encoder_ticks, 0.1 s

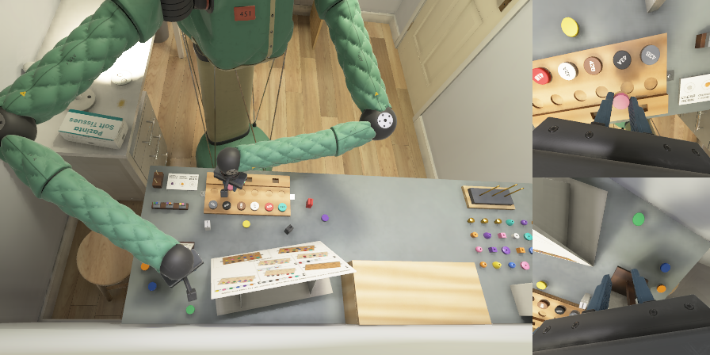R joints 74 65 -95 98 79 -72 20, 741 -476 133, 0 0 -100, 27 -96 0, 36. L joints 67 6 -102 105 63 -83 55, 495 -231 77, 0 0 -100, -75 -67 0, 27. Torso joints 837. Base. Camera 917 -396 1143, -34 26 -90, 41 91 10
2888,2782,972,3165,2952,1231,2278,36,2805,2116,892,3243,2768,1098,2671,27,837,0,0,2048

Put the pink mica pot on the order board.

2867,2806,978,3133,2959,1252,2210,36,2786,2103,881,3221,2749,1112,2670,20,837,0,0,2048
